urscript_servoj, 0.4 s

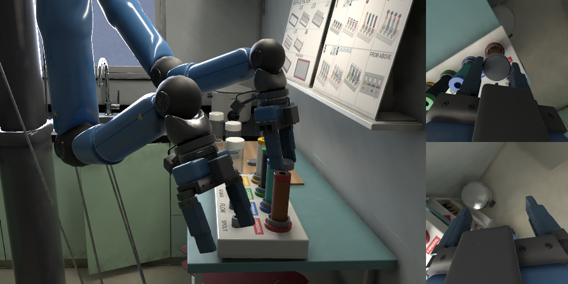R joints 42 -5 127 -1 -93 1, 376 -486 177, 34 -32 -88, -68 -73 0, 94. L joints -47 42 66 -1 -94 4, 522 -248 212, 18 -17 -97, -68 -73 0, 46. Torso joints 800. Base. Camera 310 -1028 486, 7 96 -28, 100 -7 2
servoj([0.7341, -0.0862, 2.2084, -0.0091, -1.6317, 0.0100]) # right
rq_move(0) # right
servoj([-0.8136, 0.7393, 1.1595, -0.0137, -1.6470, 0.0622]) # left
rq_move(130) # left
set_torso([0.800])
set_base([0.000, 0.000, 0.0000])

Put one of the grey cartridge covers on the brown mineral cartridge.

servoj([-0.8128, 0.7402, 1.1458, -0.0116, -1.6393, 0.0652]) # left
rq_move(141) # left
set_base([0.000, 0.000, 0.0001])
